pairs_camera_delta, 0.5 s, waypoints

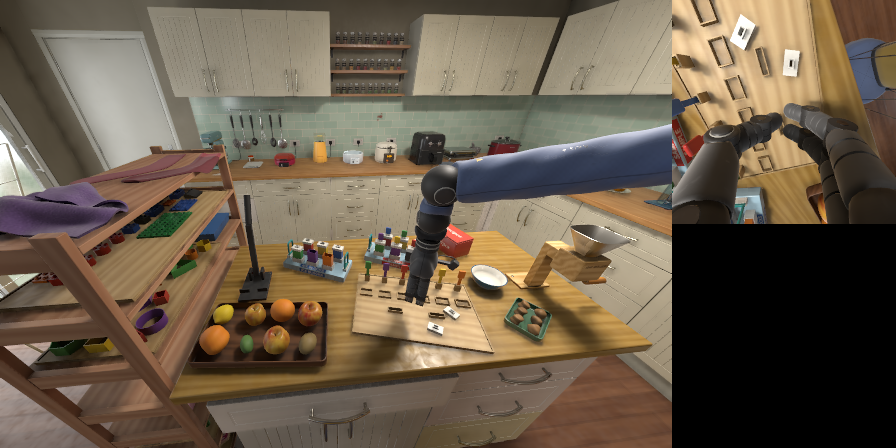R 244 218 684, 1 88 48, -45 43 -78, 0, tips 0 -14 176, 15 9 178, -15 10 178. Base. Head -5 30. Camera 642, 0 -87 -50

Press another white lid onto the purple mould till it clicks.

position x=+16 y=-1 z=-14 rotation rx=+0.1 ry=+0.0 rz=+0.2 grip=+50 thumb thumb_x=+0 thumb_y=-23 thumb_z=+0 index index_x=+0 index_y=+27 index_z=+0 middle middle_x=+0 middle_y=+26 middle_z=+0 | base forward=+0 left=+0 turn_left=+0.0 | head pan=+0.1 tilt=+0.0
